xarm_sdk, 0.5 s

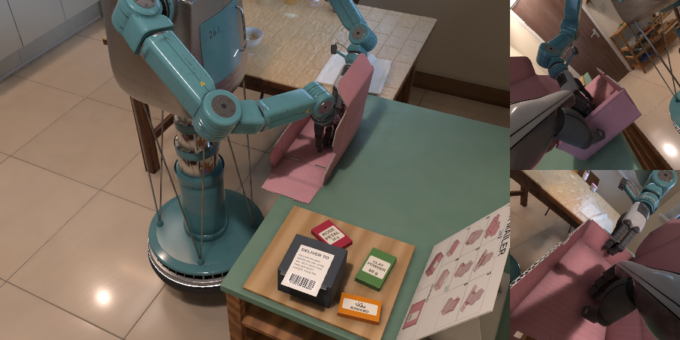R 445 -4 820, -2 -12 -99, 18 98 -12, 22, tips 15 29 125, 21 65 125, 4 66 125. L 431 145 843, 1 -19 -98, -3 98 -19, 8, tips 16 -41 124, 21 -62 125, 4 -65 123. Base. Camera 832 -1138 1780, -36 66 -66, 89 46 -2
right.set_servo_cartesian([444.7, -4.4, 820.2, -173.0, 0.1, 169.8])
right.set_gripper_position(193)
right.move_thumb(15.1, 28.5, 124.5)
right.move_index(21.1, 64.8, 124.9)
right.move_middle(4.1, 65.8, 125.3)
left.set_servo_cartesian([431.1, 144.9, 843.2, -168.8, 0.1, -178.0])
left.set_gripper_position(68)
left.move_thumb(15.6, -40.7, 123.6)
left.move_index(21.3, -61.8, 124.6)
left.move_middle(4.3, -64.9, 123.0)
base.move(0.0, 0.0, 0.0)

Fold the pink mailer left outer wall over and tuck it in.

right.set_servo_cartesian([443.2, -6.3, 808.7, -171.9, 0.1, 169.7])
right.set_gripper_position(314)
right.move_thumb(15.5, 28.7, 124.9)
right.move_index(22.1, 86.7, 127.0)
right.move_middle(3.9, 71.0, 127.4)
left.set_servo_cartesian([432.0, 139.3, 825.8, -180.1, -0.1, -178.5])
left.set_gripper_position(0)
left.move_thumb(17.6, -58.0, 116.7)
left.move_index(20.8, -54.3, 122.0)
left.move_middle(4.3, -66.5, 124.0)
base.move(-0.1, -0.1, 0.0)
